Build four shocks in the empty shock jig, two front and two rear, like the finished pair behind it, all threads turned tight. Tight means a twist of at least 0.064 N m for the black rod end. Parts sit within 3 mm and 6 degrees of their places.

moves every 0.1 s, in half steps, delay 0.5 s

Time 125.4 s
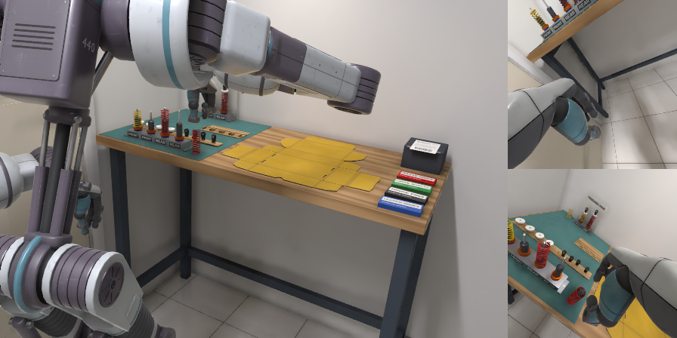C521 R466590583499600500538500592020t524530633i525586635m509554592e567549529 L391659533500600500481500402020t522462653i530422654m506422654e308594423

R500526500
R499514498
hold
R500502500
Rt500502500i500499500
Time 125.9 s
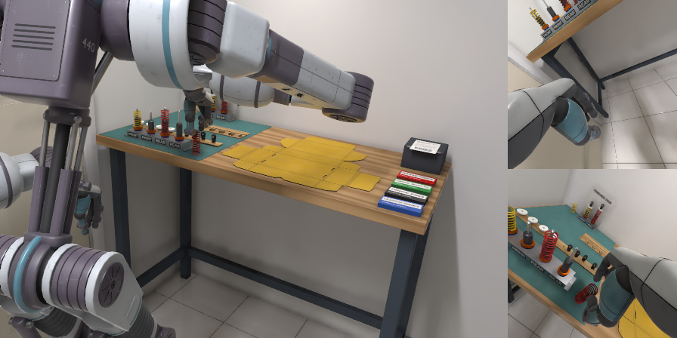C521 R464602585500600499538500592020t524530633i525586635m509554592e564555529 L391659533500600500481500402020t522462653i530422654m506422654e308595423

Rt500505500i500495500
hold
Ri500495500
Ri500495500
Rt500501500
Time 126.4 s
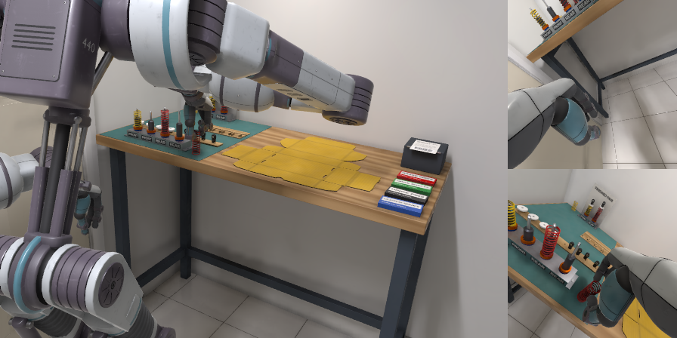C521 R464605584500600500538500592020t524530633i525586635m509554592e564556528 L391659533500600500481500402020t522462653i530422654m506422654e308595423

Rt500498500i500498500
Rt500500499m500500499
Rt501501499i500499499m500500497
Rt501503499i501498499m500499496
Rm500500496
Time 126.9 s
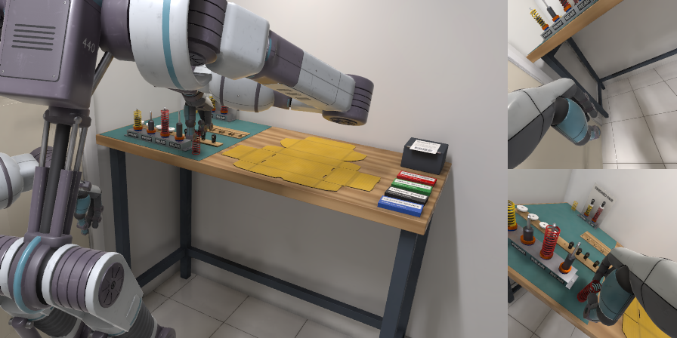C521 R464605584500600500538500592012t524535633i526580635m509554592e564557528 L391659533500600500481500402020t522462653i530422654m506422654e308595423

Ri500497500m500500496
Rm500500496
R500498500t500502499i500497499
R500486500t500503500i501497499m500501497
R500472500t500503499
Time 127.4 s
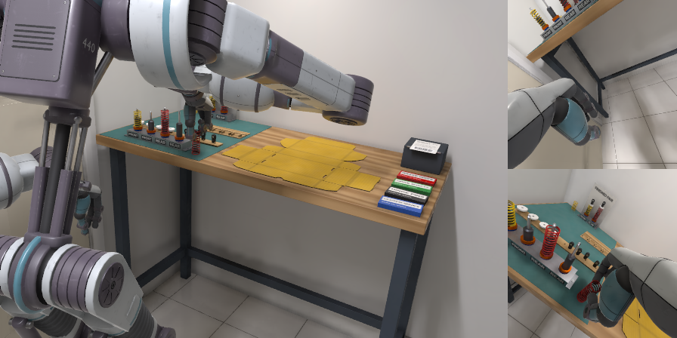C521 R464605584500600500538500592011t524535633i526579635m509554589e564557528 L391659533500600500481500402020t522462653i530422654m506422654e308595423

R495454504m500501498
R489440509500496500500e494470526
R478426520500492500500i500496498m500500499e486460540
R467420531499490498500m500500499e478460550
R462418535499488498500e470462553
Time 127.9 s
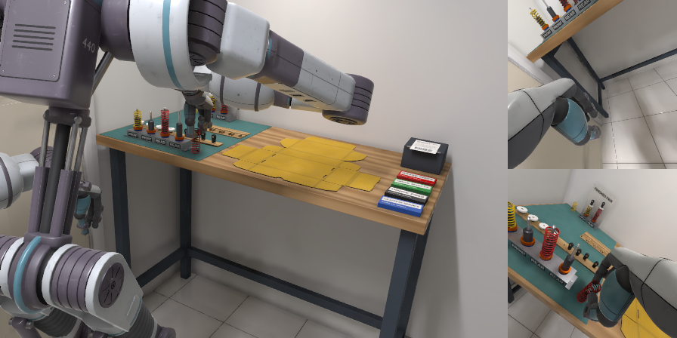C521 R464603584500600500538500592011t524535633i526578635m509554584e564556529 L391659533500600500481500402020t522462653i530422654m506422654e308595423

R461416536500488500500m500500499e472452553
R462416535500488500500e477422555
R464420534500488500500e479422548
R467454531500486500500e483456531
R473494524500486500500
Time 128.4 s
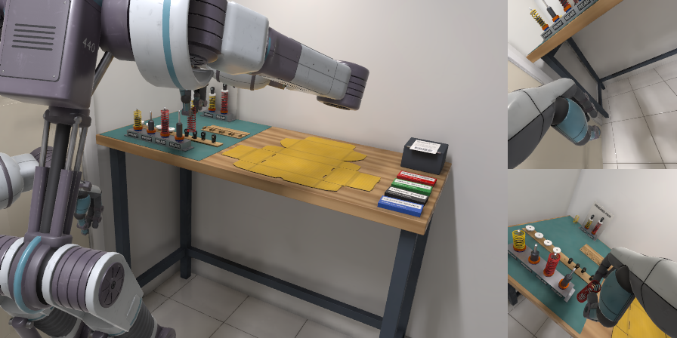C521 R459585589500600500533500594011t524535633i526578635m509555582e561549537 L391659533500600500481500402020t522462653i530422654m506422654e308595423

R486508514501490502500
hold
R502500499
hold
hold
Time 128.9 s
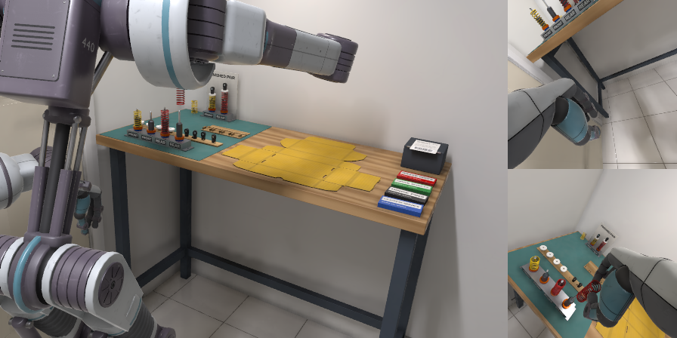C521 R449568598501600500521500598011t524535633i526578635m509555582e555533549 L391659533500600500481500402020t522462653i530422654m506422654e308594423

hold
hold
R500500500
R500504500
R500520500504500498500
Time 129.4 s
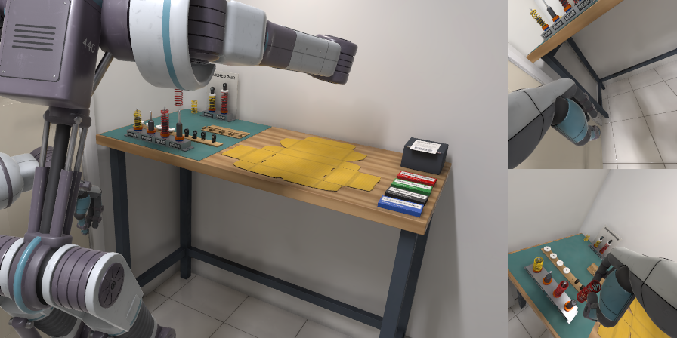C521 R448569599500600500518500598011t524535633i526578635m509555582e554534549 L391659533500600500481500402020t522462653i530422654m506422654e308595423

R501538497506500498500
R501548497
R500550500
R500544500e502518490
R499540498e503514492
R500534500
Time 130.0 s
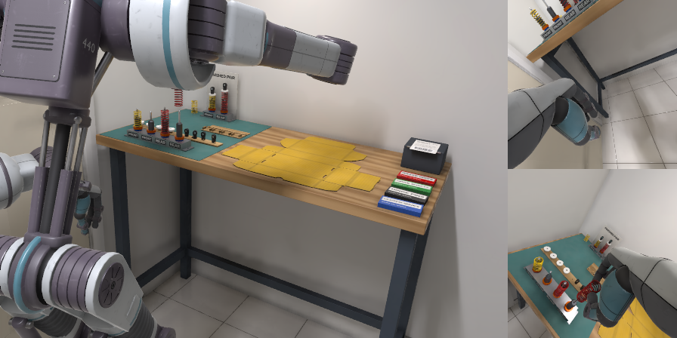C521 R448570599501600501518499598011t524535633i526578635m509555582e554535549 L391659533500600500481500402020t522462653i530422654m506422654e308595423

R500536500
R500538500
R499546498
R500540500
R500526500i501497499m500500499e502508495
